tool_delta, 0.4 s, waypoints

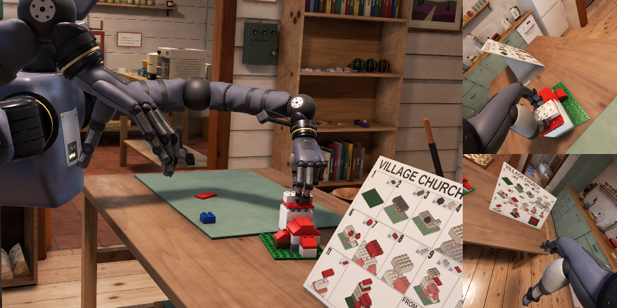R -134 187 851, 0 100 0, 100 0 -2, 96, tips 15 -12 123, 21 106 124, 4 106 125, -13 107 122, -28 104 102. L 182 377 1468, -3 100 -3, -16 2 99, 25, tips 15 -25 124, 23 -65 125, 6 -65 125, -10 -42 56, -22 -42 51. Base. Camera 1295, 1 19 98, 100 -5 0

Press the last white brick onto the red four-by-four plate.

R500500500 L501500507500500500485t505458481i497522492m499520491r499500501l500500500 B500500500
